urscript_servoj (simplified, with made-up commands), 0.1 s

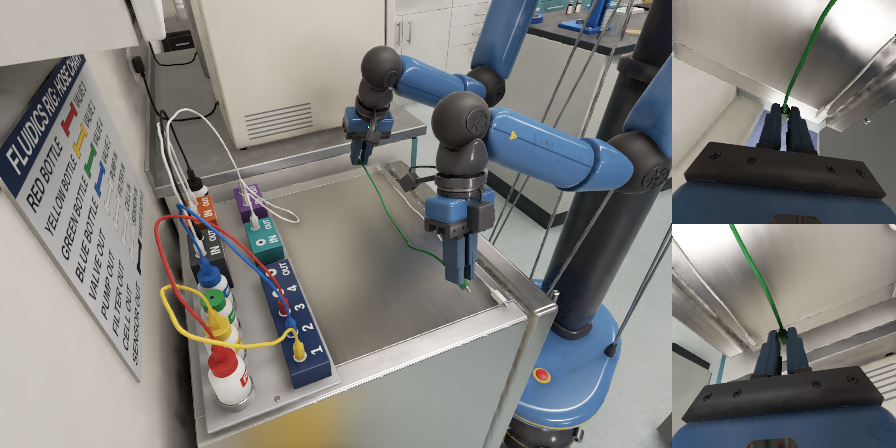R joints -14 11 106 -20 -114 104, 498 -186 77, 10 -30 -95, 98 -14 15, 13. L joints -10 12 106 -22 -114 105, 501 216 79, 9 33 -94, -96 -22 -17, 13. Torso joints 711. Base. Camera 795 562 517, -23 -75 -62, -94 34 -7
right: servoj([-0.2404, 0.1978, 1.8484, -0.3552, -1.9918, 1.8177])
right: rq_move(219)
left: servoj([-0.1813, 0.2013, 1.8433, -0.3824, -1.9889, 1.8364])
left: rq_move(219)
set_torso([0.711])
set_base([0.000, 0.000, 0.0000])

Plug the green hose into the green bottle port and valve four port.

right: servoj([-0.2151, 0.2676, 1.8488, -0.2361, -1.9933, 1.9070])
right: rq_move(254)
left: servoj([-0.1269, 0.2842, 1.8326, -0.2709, -1.9888, 1.9186])
left: rq_move(254)
set_base([0.000, 0.000, 0.0001])
